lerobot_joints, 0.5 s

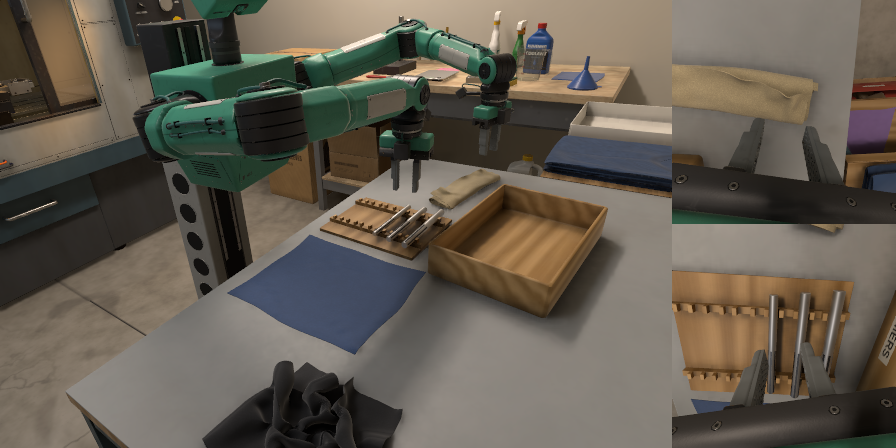R joints 102 19 -97 100 -79 86 -15, 532 0 103, 0 -1 -100, 100 9 0, 34. L joints 111 47 -115 88 105 -81 17, 650 325 99, 0 -1 -100, 35 94 0, 40. Torso joints 503. Base. Camera 858 -877 514, -45 76 -48, 87 48 -6
{"right_j1.pos": 102.1, "right_j2.pos": 18.8, "right_j3.pos": -96.8, "right_j4.pos": 100.5, "right_j5.pos": -79.5, "right_j6.pos": 85.6, "right_j7.pos": -14.5, "right_grip.pos": 31, "left_j1.pos": 111.1, "left_j2.pos": 47.1, "left_j3.pos": -114.7, "left_j4.pos": 88.3, "left_j5.pos": 104.6, "left_j6.pos": -81.2, "left_j7.pos": 16.7, "left_grip.pos": 36, "t1.pos": 503.3, "forward.pos": 0.0, "left.pos": 0.0, "turn_left.pos": 0.0}

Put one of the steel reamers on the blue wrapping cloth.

{"right_j1.pos": 102.6, "right_j2.pos": 22.9, "right_j3.pos": -97.7, "right_j4.pos": 105.1, "right_j5.pos": -79.6, "right_j6.pos": 84.9, "right_j7.pos": -1.2, "right_grip.pos": 31, "left_j1.pos": 111.1, "left_j2.pos": 47.1, "left_j3.pos": -114.7, "left_j4.pos": 88.3, "left_j5.pos": 104.6, "left_j6.pos": -81.2, "left_j7.pos": 16.7, "left_grip.pos": 36, "t1.pos": 503.3, "forward.pos": -0.1, "left.pos": 0.2, "turn_left.pos": 0.0}
